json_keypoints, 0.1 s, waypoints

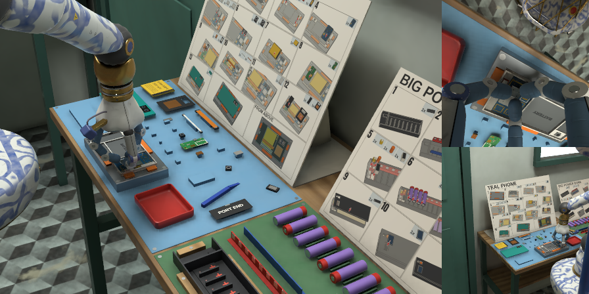R 375 -90 38, 0 0 -100, 0 100 0, 13, tips 0 -14 133, 13 7 133, -13 7 133. Base. Camera 40 -1073 717, 42 74 -53, 87 -49 0
{"arm": {"points": [375.3, -89.9, 158.0, 375.6, -106.1, 38.0, 375.4, -73.3, 38.0], "thumb": [0.0, -13.7, 132.6], "index": [13.1, 7.3, 132.9], "middle": [-12.7, 7.0, 132.8]}, "base": [0.0, 0.0, 0.000]}

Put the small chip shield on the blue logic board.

{"arm": {"points": [373.8, -89.7, 149.8, 374.7, -100.2, 29.9, 374.8, -80.2, 29.8], "thumb": [0.0, -10.4, 130.3], "index": [8.0, 4.5, 129.4], "middle": [-7.7, 4.2, 129.3]}, "base": [0.2, 0.6, 0.000]}
